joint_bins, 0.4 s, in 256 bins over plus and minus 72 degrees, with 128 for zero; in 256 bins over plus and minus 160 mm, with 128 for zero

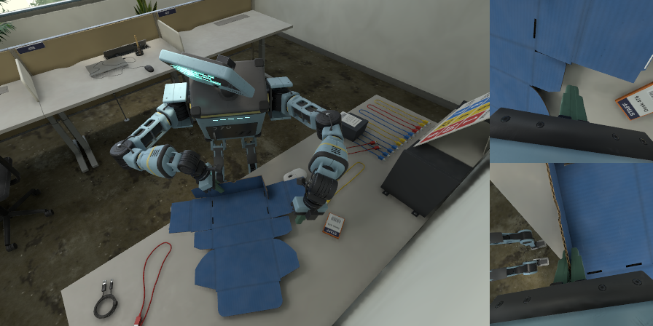R joints 117 41 -77 112 -82 73 -20, 475 -72 58, 0 47 -88, 100 2 1, 3. L joints 136 28 -105 56 -63 83 -152, 668 216 78, 1 -24 -97, -4 97 -24, 0. Torso joints 327. Base. Camera 1103 3 912, -67 3 -74, 9 99 -4

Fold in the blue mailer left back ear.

128 128 128 128 128 128 128 0 116 133 131 131 137 112 121 0 128 128 128 128
